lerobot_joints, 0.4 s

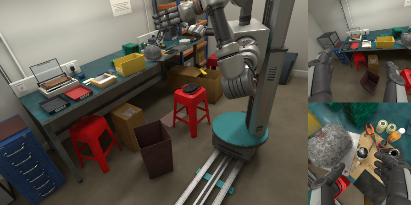R joints 75 47 -22 49 -125 95 -119, 732 -545 907, 48 13 -87, 27 -96 0, 73, tips 0 -46 145, 23 44 147, 0 44 147, -23 44 147. L joints 73 77 -6 113 -88 86 -88, 449 395 1193, 90 -28 -32, -37 -89 -25, 126, tips 0 76 145, 23 -74 147, 0 -74 147, -23 -74 147. Torso joints 466. Base. Camera 282 1246 1318, 28 -80 -53, -96 -24 -15
{"right_j1.pos": 75.3, "right_j2.pos": 46.5, "right_j3.pos": -22.1, "right_j4.pos": 49.1, "right_j5.pos": -125.1, "right_j6.pos": 95.1, "right_j7.pos": -119.2, "right_grip.pos": 58, "right_thumb_x.pos": 0.0, "right_thumb_y.pos": -45.9, "right_thumb_z.pos": 144.9, "right_index_x.pos": 23.0, "right_index_y.pos": 44.3, "right_index_z.pos": 146.6, "right_middle_x.pos": 0.0, "right_middle_y.pos": 44.3, "right_middle_z.pos": 146.6, "right_ring_x.pos": -23.0, "right_ring_y.pos": 44.3, "right_ring_z.pos": 146.6, "left_j1.pos": 73.4, "left_j2.pos": 77.0, "left_j3.pos": -6.3, "left_j4.pos": 113.0, "left_j5.pos": -88.1, "left_j6.pos": 85.6, "left_j7.pos": -87.7, "left_grip.pos": 100, "left_thumb_x.pos": 0.0, "left_thumb_y.pos": 75.8, "left_thumb_z.pos": 144.9, "left_index_x.pos": 23.0, "left_index_y.pos": -74.1, "left_index_z.pos": 146.5, "left_middle_x.pos": 0.0, "left_middle_y.pos": -74.1, "left_middle_z.pos": 146.5, "left_ring_x.pos": -23.0, "left_ring_y.pos": -74.1, "left_ring_z.pos": 146.5, "t1.pos": 466.4, "forward.pos": 0.0, "left.pos": 0.0, "turn_left.pos": 0.0}

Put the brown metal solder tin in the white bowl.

{"right_j1.pos": 75.0, "right_j2.pos": 45.8, "right_j3.pos": -22.4, "right_j4.pos": 47.2, "right_j5.pos": -125.6, "right_j6.pos": 92.9, "right_j7.pos": -120.4, "right_grip.pos": 60, "right_thumb_x.pos": 0.0, "right_thumb_y.pos": -47.3, "right_thumb_z.pos": 144.4, "right_index_x.pos": 23.0, "right_index_y.pos": 45.7, "right_index_z.pos": 146.5, "right_middle_x.pos": 0.0, "right_middle_y.pos": 45.7, "right_middle_z.pos": 146.5, "right_ring_x.pos": -23.0, "right_ring_y.pos": 45.7, "right_ring_z.pos": 146.5, "left_j1.pos": 73.4, "left_j2.pos": 77.0, "left_j3.pos": -6.3, "left_j4.pos": 113.0, "left_j5.pos": -88.1, "left_j6.pos": 85.6, "left_j7.pos": -87.7, "left_grip.pos": 100, "left_thumb_x.pos": 0.0, "left_thumb_y.pos": 75.8, "left_thumb_z.pos": 144.9, "left_index_x.pos": 23.0, "left_index_y.pos": -74.1, "left_index_z.pos": 146.5, "left_middle_x.pos": 0.0, "left_middle_y.pos": -74.1, "left_middle_z.pos": 146.5, "left_ring_x.pos": -23.0, "left_ring_y.pos": -74.1, "left_ring_z.pos": 146.5, "t1.pos": 466.4, "forward.pos": 0.0, "left.pos": 0.0, "turn_left.pos": 0.0}
